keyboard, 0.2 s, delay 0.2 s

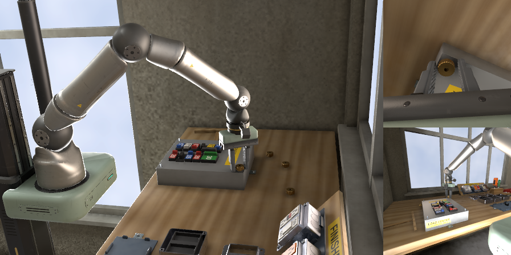R 106 625 1271, 0 100 0, -97 0 -25, 33. Camera 703, -3 36 93, 100 7 0

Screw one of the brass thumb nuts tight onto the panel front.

> x33
